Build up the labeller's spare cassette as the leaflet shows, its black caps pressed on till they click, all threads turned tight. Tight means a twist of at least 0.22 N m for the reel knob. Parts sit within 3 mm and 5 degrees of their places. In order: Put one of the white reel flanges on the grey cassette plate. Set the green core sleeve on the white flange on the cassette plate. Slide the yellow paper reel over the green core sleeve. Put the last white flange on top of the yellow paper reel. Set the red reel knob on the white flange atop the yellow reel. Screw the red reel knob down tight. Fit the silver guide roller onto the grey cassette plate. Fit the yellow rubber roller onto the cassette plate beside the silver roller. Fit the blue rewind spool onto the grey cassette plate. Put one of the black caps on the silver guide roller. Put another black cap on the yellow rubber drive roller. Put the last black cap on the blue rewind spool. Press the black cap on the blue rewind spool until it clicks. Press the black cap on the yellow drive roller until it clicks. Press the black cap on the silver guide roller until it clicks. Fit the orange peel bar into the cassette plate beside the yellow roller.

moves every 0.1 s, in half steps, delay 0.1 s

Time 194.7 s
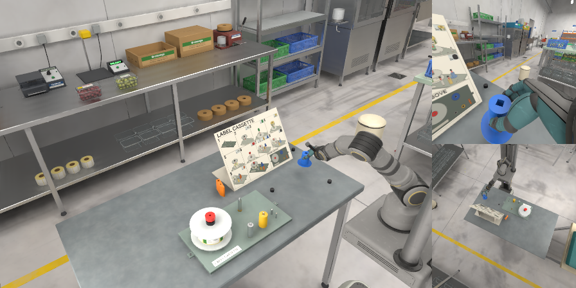C533 R601738577447576538558500581033t512515604i518561605m503561605e620656477

R382476430500456500500
R383476428500456500500
R385476427499456501500
R386476425499456499500
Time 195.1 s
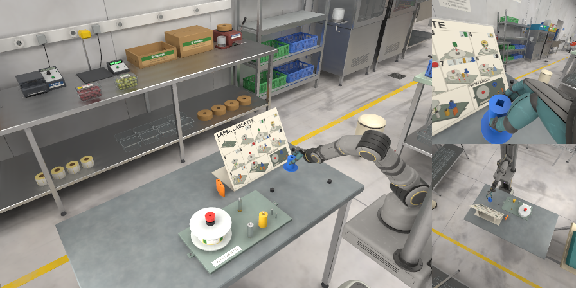C533 R580734564440576523535500594033t512515604i518561605m503561605e624652472

R386476423499456499500
R389476420499456499500
R390476418499456501500
R392476417499458501500
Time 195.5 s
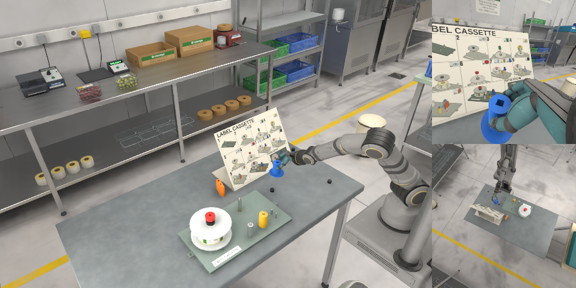C533 R560730550437577506510500600033t512515604i518561605m503561605e627649471

R392476417500458500500
R393476415500458500500
R396476412500456500500
R397478411499456499500
